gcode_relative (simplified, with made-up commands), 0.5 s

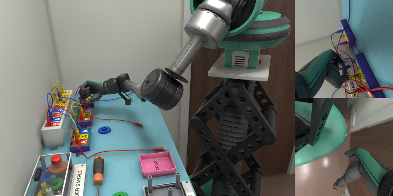R -21 -270 450, -68 -6 -73, 73 -6 -68, 96, tips 15 -12 123, 21 106 124, 4 106 125, -13 107 122, -28 104 102. L 578 235 868, 55 72 -43, -81 58 -5, 1, tips 18 -34 106, 19 -55 108, 7 -44 65, -10 -42 58, -21 -41 53. Base. Camera -103 953 1319, 40 -81 -42, -90 -43 -3

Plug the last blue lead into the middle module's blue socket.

T2 G91 G1 X0.0 Y0.1 Z-8.4 A0.0 B0.0 C0.0 S0.0
